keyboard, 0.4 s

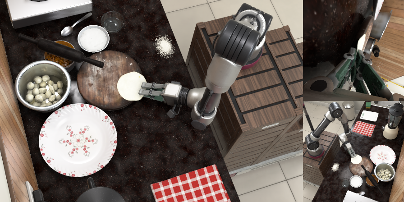R 92 1626 762, -89 33 30, -32 -94 11, 2. Camera 1661, 6 91 40, 100 -7 0

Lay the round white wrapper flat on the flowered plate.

> a6 r17 w2 k1 e1 l4 x2
